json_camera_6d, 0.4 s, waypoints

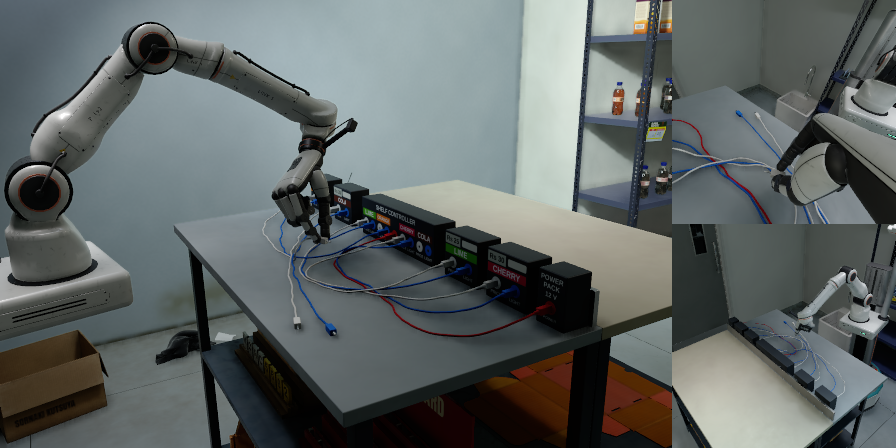R -38 21 1331, 33 94 3, -71 27 -65, 0, tips 21 51 177, 23 80 179, 9 64 90, -14 60 80, -31 60 72. Base. Camera 492, -4 -96 -28
{"arm": {"position": [-0.038, 0.021, 1.331], "rotation": [0.625, -0.195, -0.756, -0.707, 0.269, -0.654], "gripper": 0.000, "thumb": [0.021, 0.051, 0.177], "index": [0.023, 0.080, 0.179], "middle": [0.009, 0.064, 0.090], "ring": [-0.014, 0.060, 0.080], "little": [-0.031, 0.060, 0.072]}, "base": [0.000, 0.000, 0.000]}

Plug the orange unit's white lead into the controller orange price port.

{"arm": {"position": [-0.024, 0.002, 1.375], "rotation": [0.787, -0.264, -0.558, -0.477, 0.316, -0.820], "gripper": 0.000, "thumb": [0.022, 0.061, 0.174], "index": [0.024, 0.069, 0.175], "middle": [0.009, 0.064, 0.089], "ring": [-0.014, 0.061, 0.080], "little": [-0.031, 0.059, 0.072]}, "base": [0.000, 0.000, 0.000]}
